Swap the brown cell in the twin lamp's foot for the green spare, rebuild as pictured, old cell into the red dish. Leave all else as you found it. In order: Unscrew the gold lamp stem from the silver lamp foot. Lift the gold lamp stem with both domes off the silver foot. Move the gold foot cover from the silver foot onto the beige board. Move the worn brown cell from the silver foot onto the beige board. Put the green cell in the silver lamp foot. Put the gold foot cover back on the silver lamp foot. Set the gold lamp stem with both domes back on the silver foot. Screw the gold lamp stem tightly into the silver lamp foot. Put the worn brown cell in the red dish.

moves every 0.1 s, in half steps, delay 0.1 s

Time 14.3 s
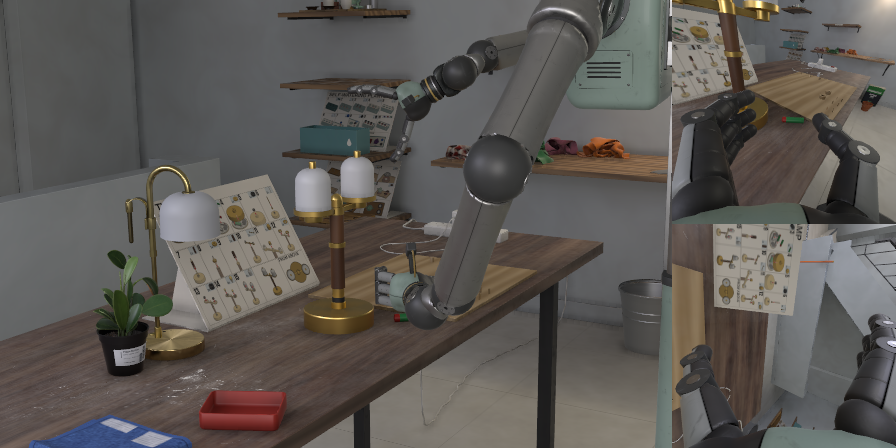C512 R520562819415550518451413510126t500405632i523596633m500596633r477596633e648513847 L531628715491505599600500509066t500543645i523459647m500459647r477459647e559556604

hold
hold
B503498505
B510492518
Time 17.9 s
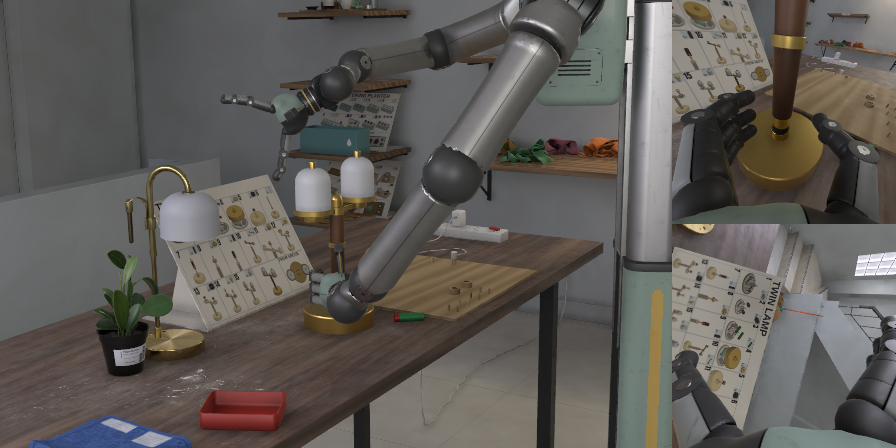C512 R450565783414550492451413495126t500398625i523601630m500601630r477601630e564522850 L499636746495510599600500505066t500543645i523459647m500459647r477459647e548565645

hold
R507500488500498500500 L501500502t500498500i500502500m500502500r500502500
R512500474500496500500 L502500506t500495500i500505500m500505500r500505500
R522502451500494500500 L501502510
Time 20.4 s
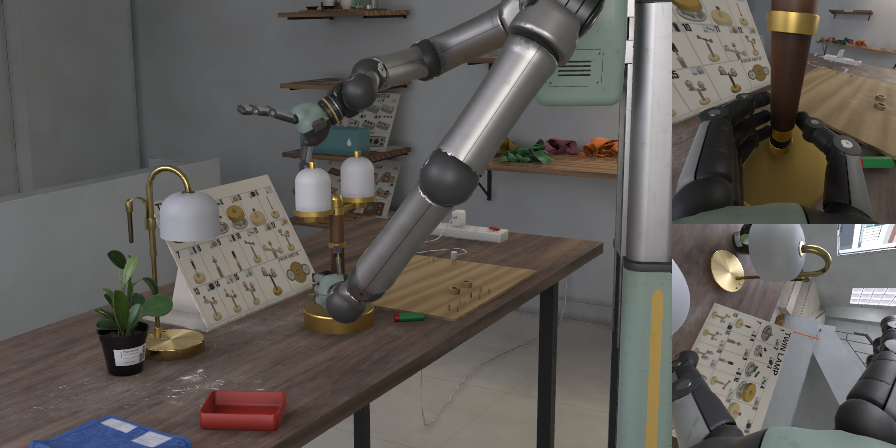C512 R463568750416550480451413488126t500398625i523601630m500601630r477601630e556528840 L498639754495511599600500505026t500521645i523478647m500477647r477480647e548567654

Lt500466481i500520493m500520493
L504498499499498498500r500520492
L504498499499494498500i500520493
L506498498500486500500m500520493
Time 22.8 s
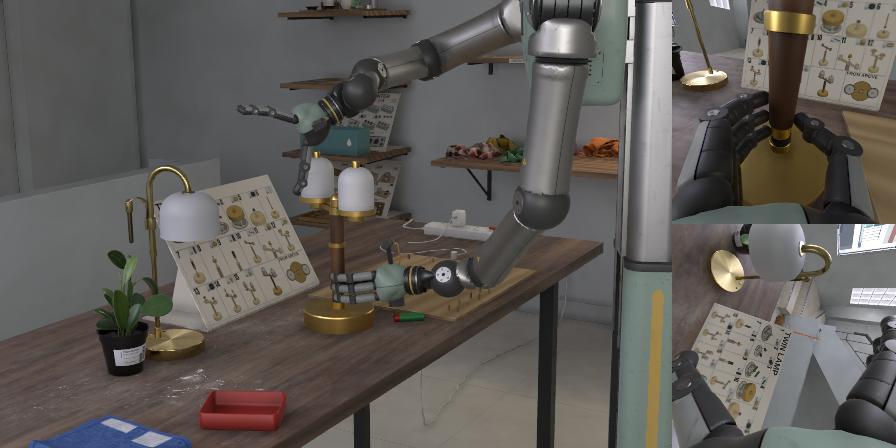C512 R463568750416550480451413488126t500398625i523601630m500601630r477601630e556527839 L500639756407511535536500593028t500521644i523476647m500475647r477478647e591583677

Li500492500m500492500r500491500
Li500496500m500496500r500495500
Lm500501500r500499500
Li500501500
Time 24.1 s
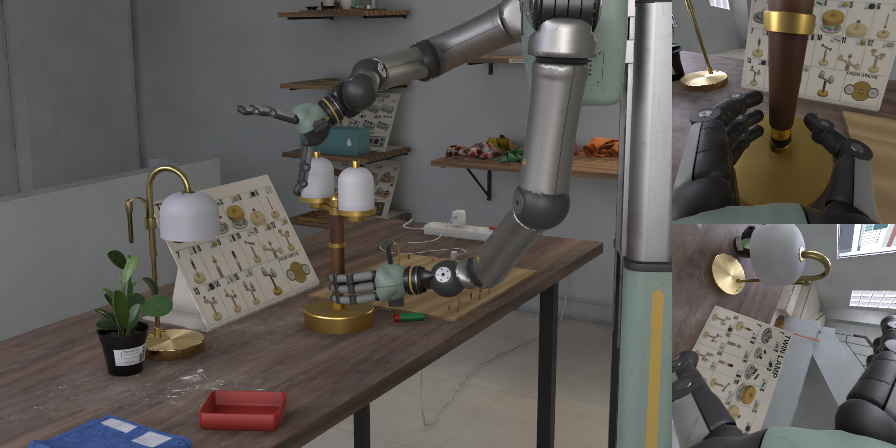C512 R463568748416550478451413487126t500398625i523601630m500601630r477601630e555528839 L500639756407511535536500593047t500533645i523468647m500468647r477468646e591583677

R528500445500484500500e488500485
R542498435500482500500e488500487
R563496435500480500500e496504493
R584496442500478500500e505504503
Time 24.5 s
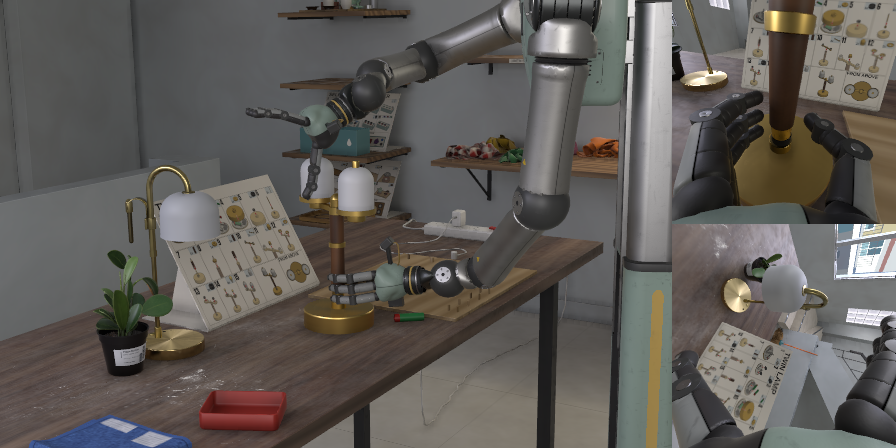C512 R471568735420550468453414481126t500398625i523601630m500601630r477601630e553528836 L500639756407511535536500593047t500533645i523468647m500468647r477468646e591583677

R598498463500482500500e515504517
R603498489500488500500e529506530
R601500520500496500500e543504542
R592498548500506500500e553502552
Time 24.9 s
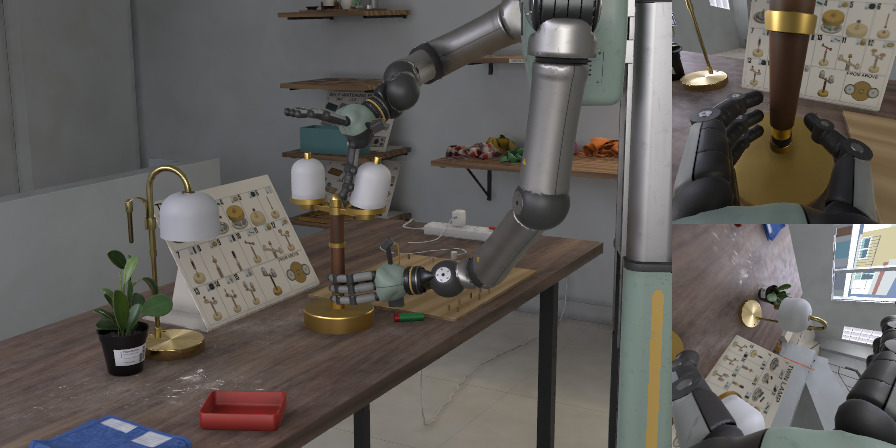C512 R492568730424550459456414476126t500398625i523601630m500601630r477601630e556529839 L500639756407511535536500593047t500533645i523468647m500468647r477468646e591583677

R572498574500516500500e563498557
R550500592500524500500e570492558
R523500608500530500500e570488553
R497500611500532500500e562486543
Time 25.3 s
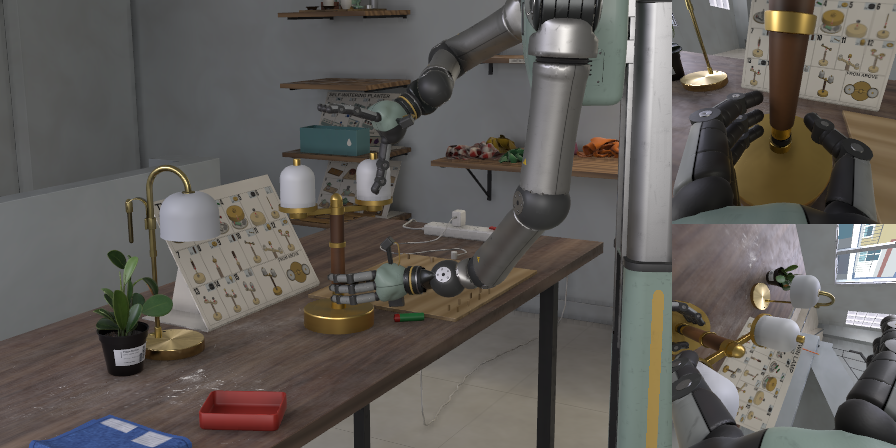C512 R505568748419550469453414482126t500398625i523601630m500601630r477601630e570529851 L500639756407511535536500593047t500533645i523468647m500468647r477468646e591583677

R469500608502534499500e545478535 L499500498
R446498598502532501500e525478522
R424498579502528501500e502488506
R410500558500524500500e480502489
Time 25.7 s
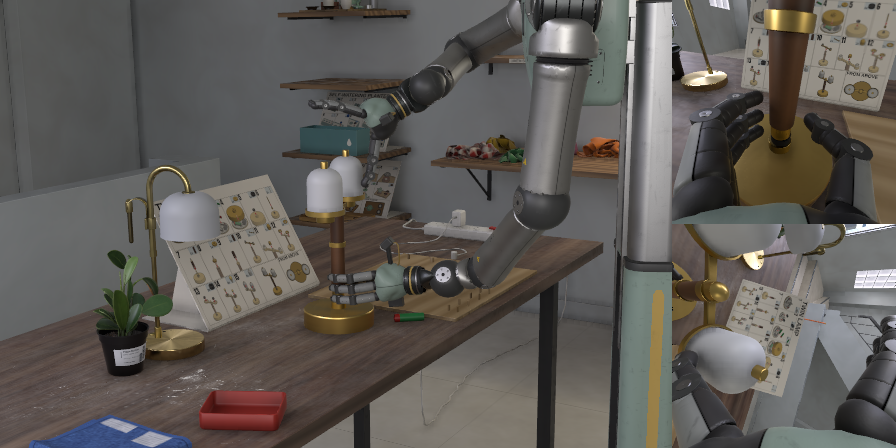C512 R496568771414550489450414494126t500398625i523601630m500601630r477601630e580525859 L500639756407511535536500593047t500533645i523468647m500468647r477468646e591584677

R402498527500516500500e459514472
R401500496502508499500e441518460
R407498463502498499500
R420498435500490500500
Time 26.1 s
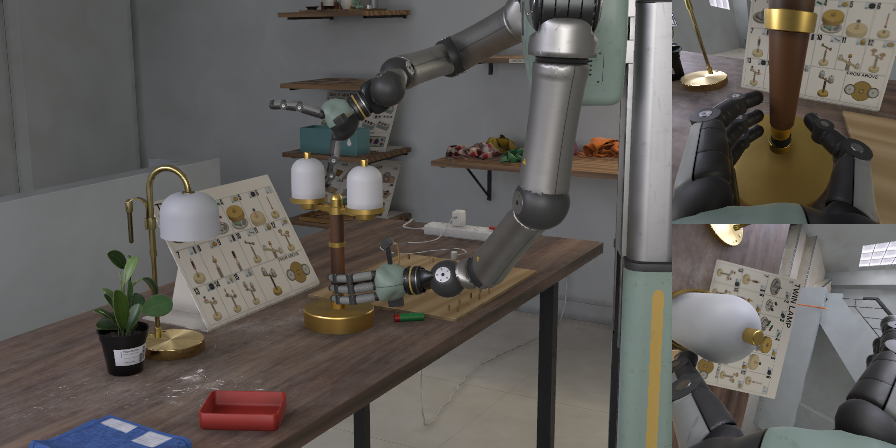C512 R475568775414551498449414499126t500397625i523601630m500601630r477601630e572526854 L500639756407511535536500593047t500533645i523468647m500468647r477468646e591583677

R440498410501480502500
R463498394501474502500e445504449
R490496387500470500500e453498455
R513496389500468500500
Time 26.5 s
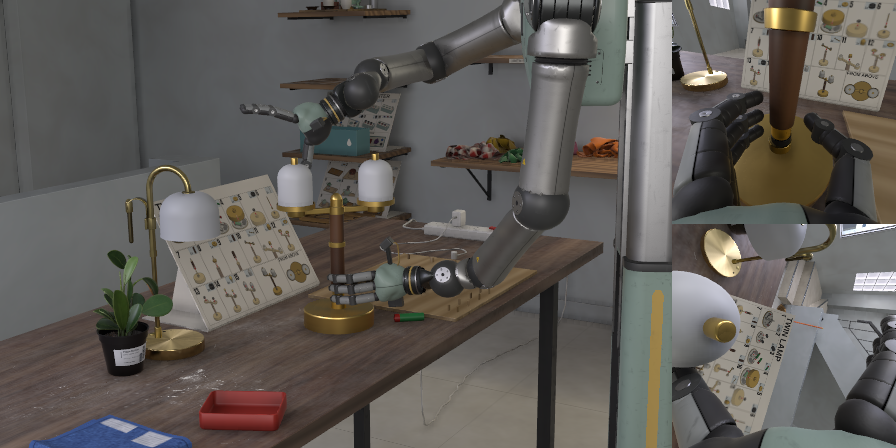C512 R463568755415550484451414491126t500397624i523601630m500601630r477601630e559529842 L500639756407511535536500593047t500533645i523468647m500468647r477468646e591584677

R531498407498472501500
R542498424498476501500
R543498445500482500500
R537498461500486500500e497500497
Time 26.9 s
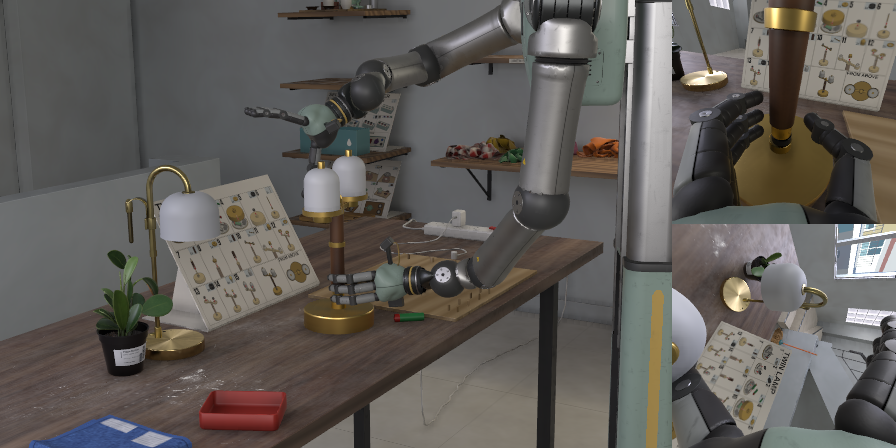C512 R469568736420550468453414481126t500397624i523601630m500601630r477601630e554530836 L500639756407511535536500593047t500533645i523468647m500468647r477468646e591583677

R529498476e498496501
R517498487500496500500
hold
R503500497
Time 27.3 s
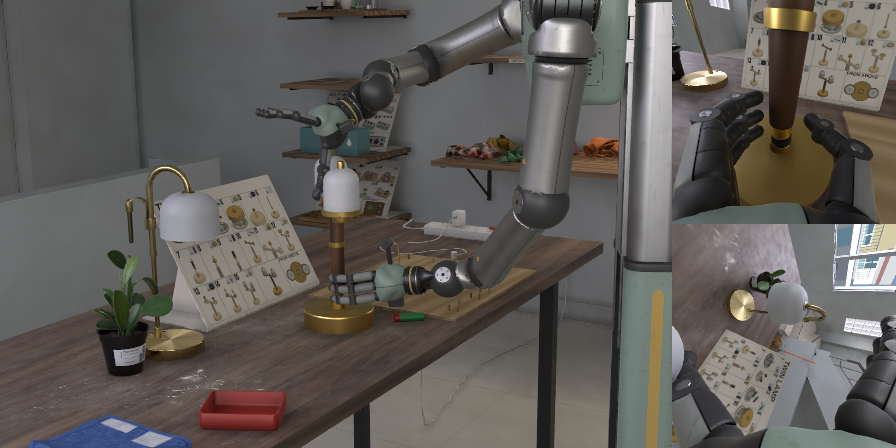C512 R474568732422550464454414479126t500397625i523601630m500601630r477601630e553530835 L500639756407511535536500593047t500533645i523468647m500468647r477468646e591583677

hold
hold
R509498494500498500500
R516498489500496500500
R529498486500494500500
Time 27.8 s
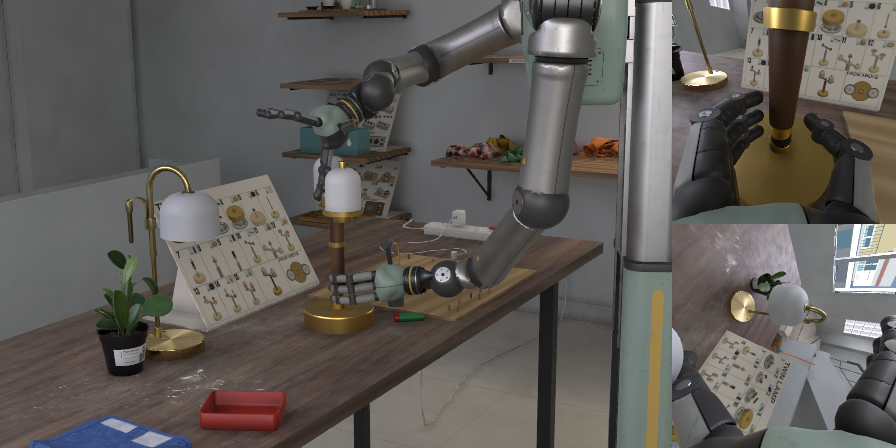C512 R475568731422550463455414478126t500397625i523601630m500601630r477601630e554530835 L500639756407511535536500593047t500533645i523468647m500468647r477468646e591583677

R543498484500494500500
R560498486498494501500
R573498495498494501500e520502521
R581498515500498500500e530498533
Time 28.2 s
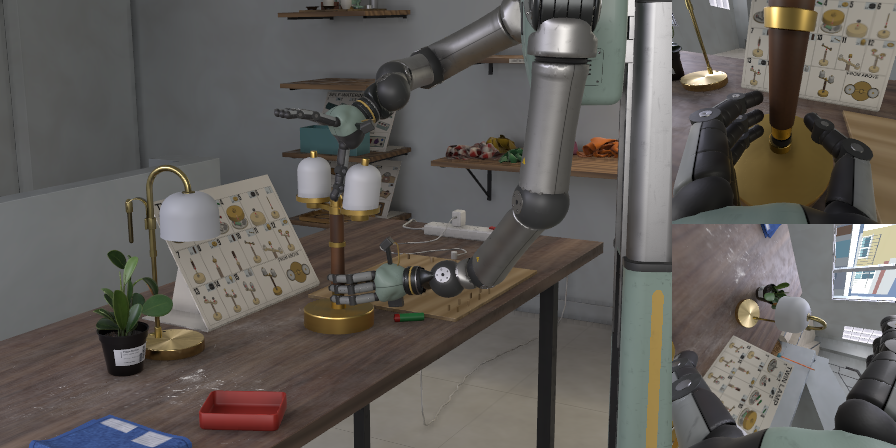C512 R486568728424550459456414476126t500397625i523601630m500601630r477601630e556532837 L500639756407511535536500593047t500533645i523468647m500468647r477468646e591583677

R585498539500506500500e546500546
R577498564500514500500e560500554
R563498587500520500500e570494560
R535498605500526500500e571486557
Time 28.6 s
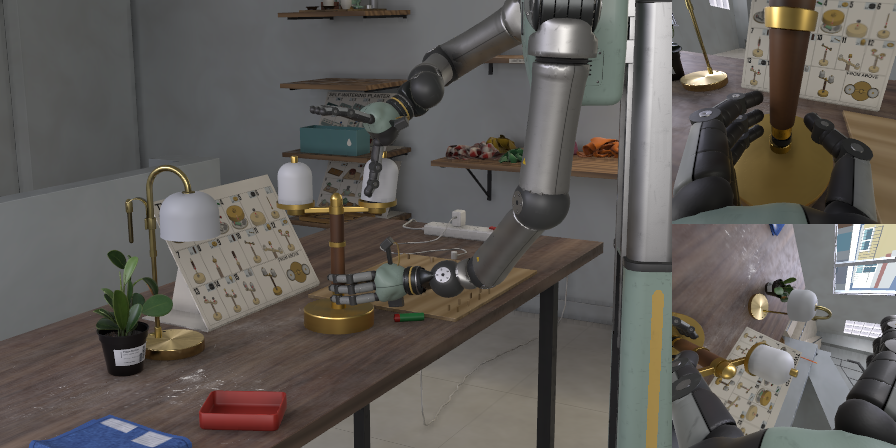C512 R502568739422550463454414479126t500398625i523601630m500601630r477601630e565532847 L500639756407511535536500593047t500533645i523468647m500468647r477468646e591583677

R506500614502532499500e565482549
R477500612502534501500e549478536
R452500604502534501500
R427498584501530502500
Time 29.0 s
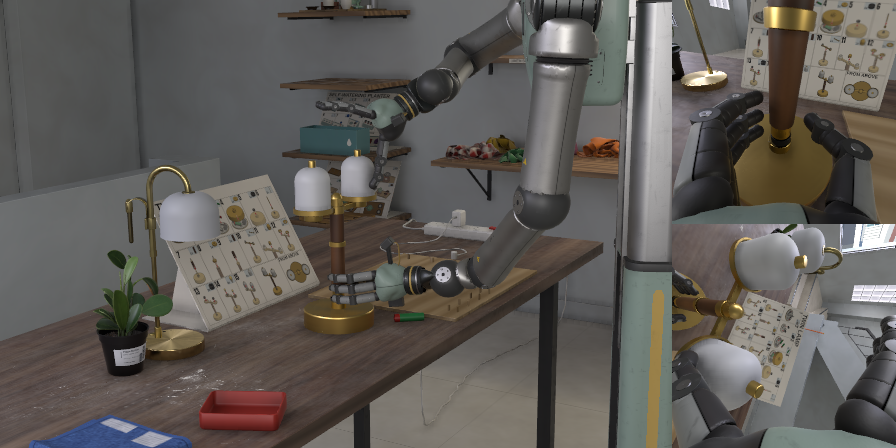C512 R501568764415550483451414490126t500398625i523601630m500601630r477601630e579528858 L500639756407511535536500593047t500533645i523468647m500468647r477468646e591583677

R412498565500526500500
R403500532502518499500e458510474
R399500502502510499500e441516460
R404498468500500500500e435518451
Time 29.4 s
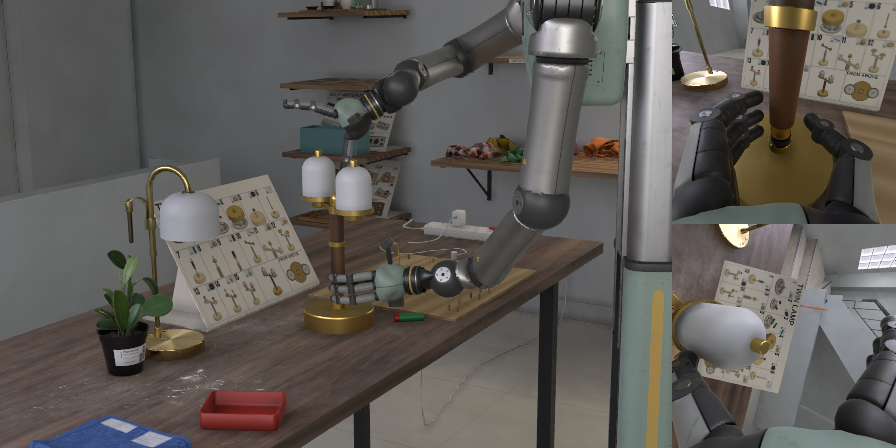C512 R481568776414550497450414498126t500397625i523601630m500601630r477601630e577527857 L500639756407511535536500593047t500533645i523468647m500468647r477468646e591583677

R413498441500492500500e431516444
R435498412500482500500e435512443
R458496391500474500500e441508443
R489496383501468502500e454506452
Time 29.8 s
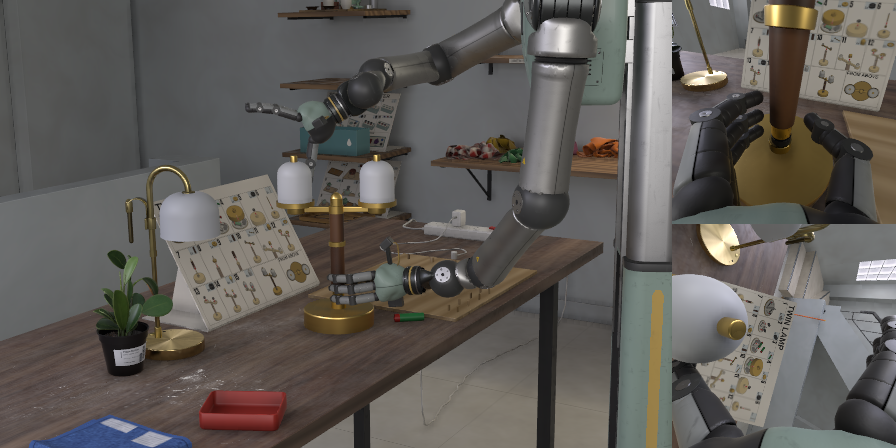C512 R464568762415551489450414494126t500397625i523601630m500601630r477601630e563531845 L500639756407511535536500593047t500533645i523468647m500468647r477468646e591583677

R515496380499466502500e464506460
R547498390498466501500e480508472
R571496402500468500500e491508484
R590498428500474500500e504508499
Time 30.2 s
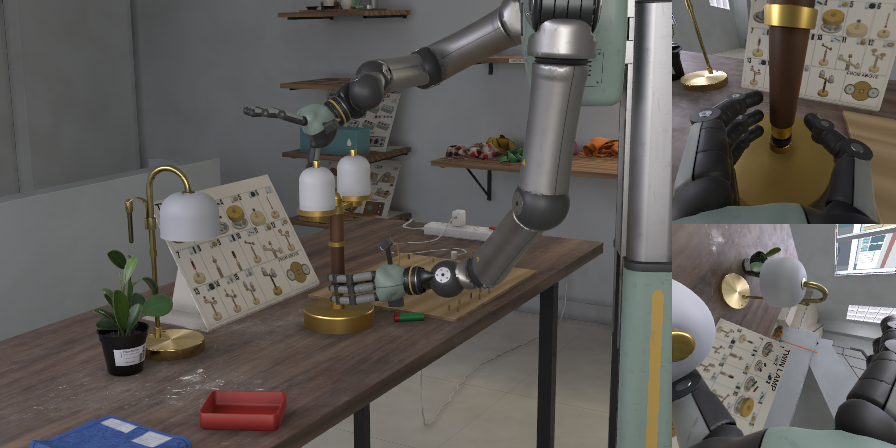C512 R470568737419550469453414482126t500397625i523601630m500601630r477601630e555532836 L500639756407511535536500593047t500533645i523468647m500468647r477468646e591584677

R601498452498480501500e516508512
R606500486500488500500e531508529
R604498517e544504542
R592498550500506500500e556498553
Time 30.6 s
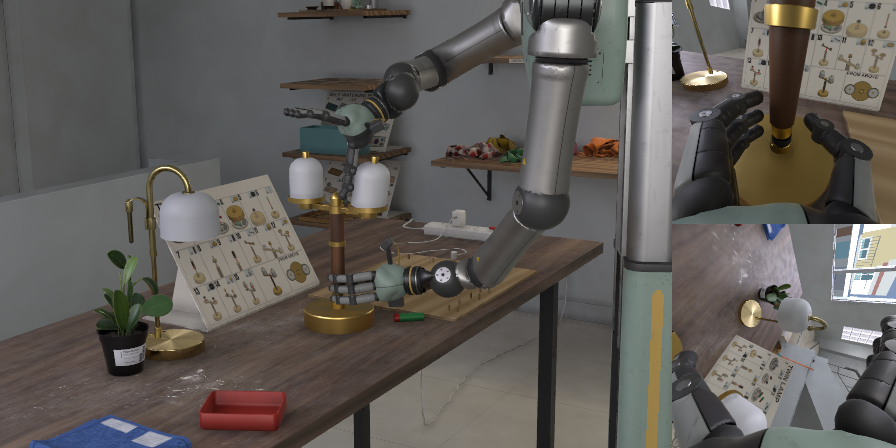C512 R491568730424550459456414476126t500397625i523601630m500601630r477601630e558534839 L500639756407511535536500593047t500533645i523468647m500468647r477468646e591583677

R574498575498516501500e568496558
R551498596500524500500e574490561
R524500610500530500500e570484553
R494500614500534500500
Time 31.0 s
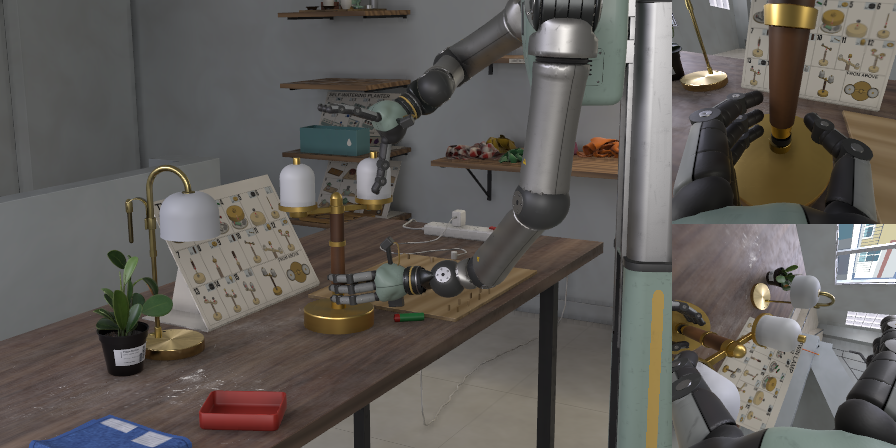C512 R505568748419550469453413482126t500397625i523601630m500601630r477601630e572533851 L500639756407511535536500593047t500533645i523468647m500468647r477468646e591583677

R468500612502536499500
R441498597502532501500
R420498580501528502500e497486503
R406500550500522500500e472502487
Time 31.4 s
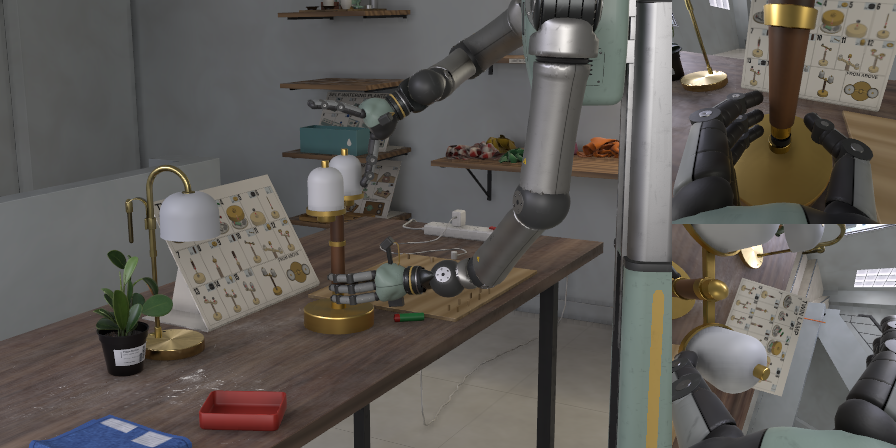C512 R496568771414550489450413494126t500397625i523601630m500601630r477601630e582528859 L500639756407511535536500593047t500533645i523468647m500468647r477468646e591583677

R399498523502516499500e452516467
R403500487502506499500e438522455
R407498457500496500500e431520446
R424498427500486500500e433514444
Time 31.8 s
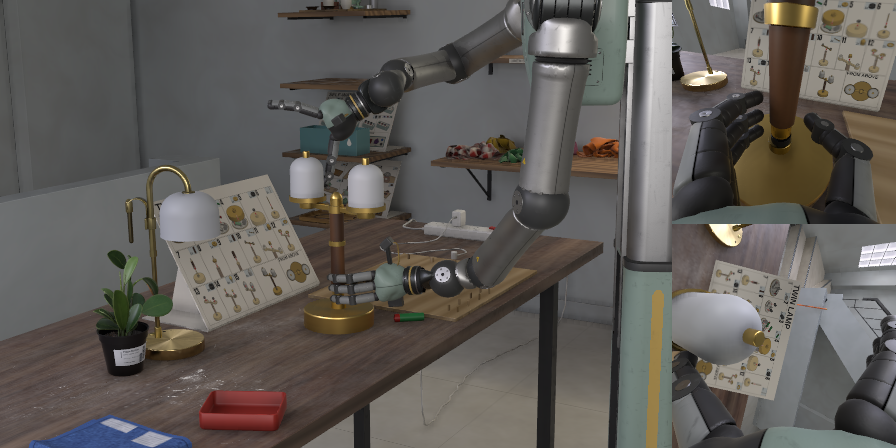C512 R474568774414550497450414498126t500397624i523601630m500601630r477601630e573530853 L500639756407511535536500593047t500533645i523468647m500468647r477468646e591583677

R441496404500480500500e437512444
R470496388500472500500e446508446
R497498381501468502500e458508453
R528498383501466502500e472508464
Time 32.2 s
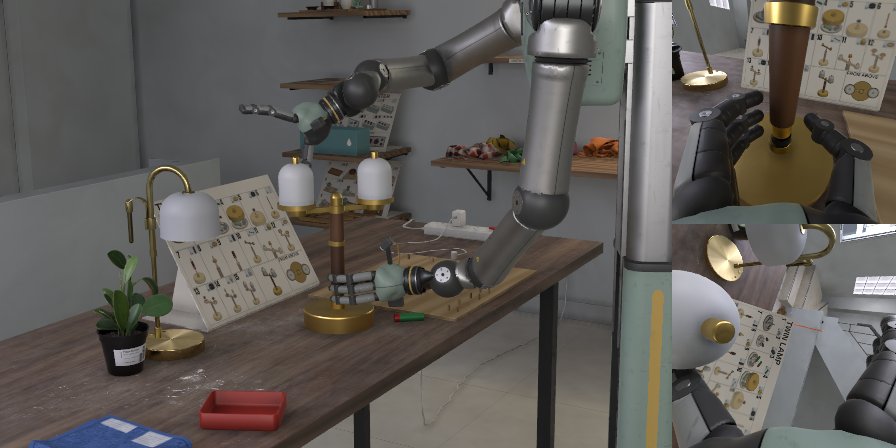C512 R463568753416551482450414490126t500397624i523601630m500601630r477601630e560533841 L500639756407511535536500593047t500533645i523468647m500468647r477468646e591583677

R555498390498466501500e483506476
R579496410498470501500e495506491
R596498435500474500500e510510506
R607498467500482500500e524510520
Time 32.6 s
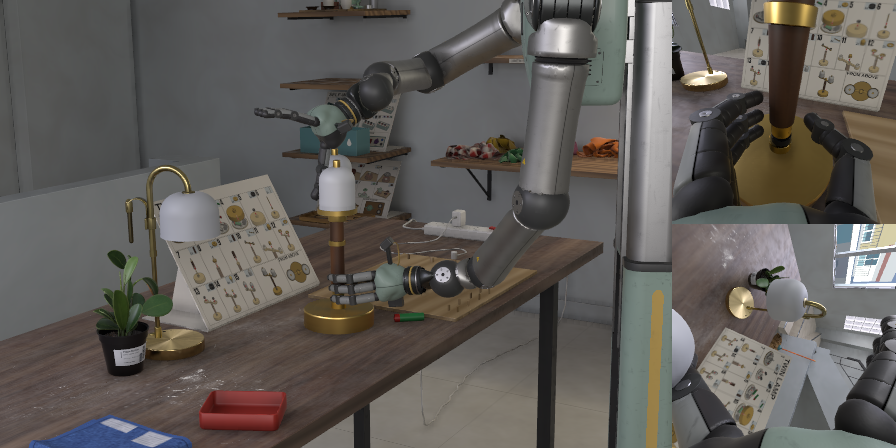C512 R476568731422550463455413478126t500397625i523601630m500601630r477601630e556535835 L500639756407511535536500593047t500533645i523468647m500468647r477468646e591583677

R609498497e536506534
R600498531498502499500
R586498557499510498500
R564498584500518500500
